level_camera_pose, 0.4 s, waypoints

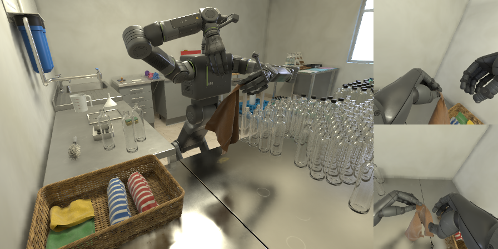R 145 107 807, 26 96 1, -13 5 -99, 27, tips 15 26 124, 21 68 125, 4 67 125, -13 68 122, -28 70 109. L 206 158 768, -88 31 -35, -23 36 90, 0, tips 14 -46 124, 24 -52 126, 4 -50 125, -12 -47 122, -28 -48 109. Base. Camera 604, -2 38 93, 100 4 0
R536527452526596501487505401027t500500500i500500500m500500500r500500500l500500500 L551540442412531465477536590000t500500500i500500500m500500500r500500500l500500500 B500500500

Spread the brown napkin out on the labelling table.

R533522450530595502492504400029t500498500i500501500m500501500r500502500l500501500 L553539443414534463473530591000t505470484i495519491m501508496l500499500
